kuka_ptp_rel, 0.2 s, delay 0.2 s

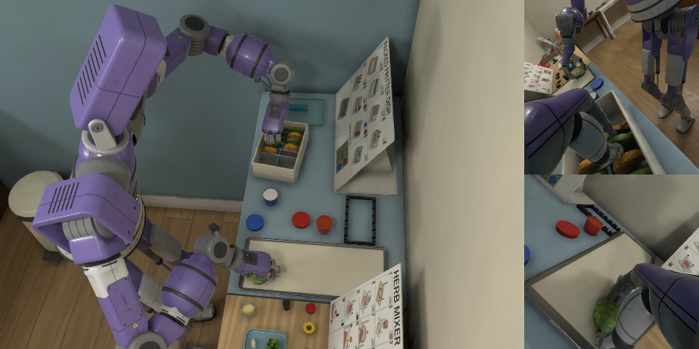R joints 36 47 -58 130 9 -77 61, 364 -120 19, 0 0 -100, 99 12 0, 48, tips 16 14 124, 24 76 125, 6 78 125, -10 40 62. L joints 84 70 -89 88 121 -72 -95, 383 321 75, -2 3 -100, 22 98 3, 3, tips 16 -34 124, 16 -60 125, 7 -44 69, -10 -41 62. Torso joints 504. Base. Camera 512 -770 1395, -9 58 -81, 100 5 -8

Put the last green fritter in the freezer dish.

R: GRIP(30.8)
R: SET_ring({ring_x 0.0, ring_y 0.0, ring_z -1.4})
L: GRIP(5.9)
L: SET_thumb({thumb_x -0.1, thumb_y 1.6, thumb_z 0.2})
L: SET_index({index_x 0.0, index_y -1.5, index_z 0.2})
